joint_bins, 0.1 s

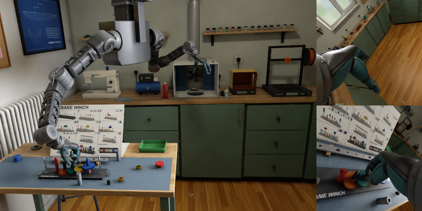R joints -28 54 17 53 97 -92 -142, 146 -638 72, -3 5 -100, 0 100 5, 7, tips 14 36 123, 24 58 125, 6 58 125, -10 43 55. L joints -39 28 50 144 56 -82 -1, 303 439 354, 0 0 -100, -100 0 0, 96, tips 15 12 123, 21 -106 124, 4 -106 125, -13 -107 122. Torso joints 568. Base. Camera 1159 -1285 660, -57 77 -28, 81 58 -5

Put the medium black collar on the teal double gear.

119 129 135 136 131 127 132 39 128 127 128 128 130 128 128 130 128 128 128 128 128 128 128 128 128 128 128 255 128 128 128 128 128 128 128 128 128 128 128 128 128 128 128 128
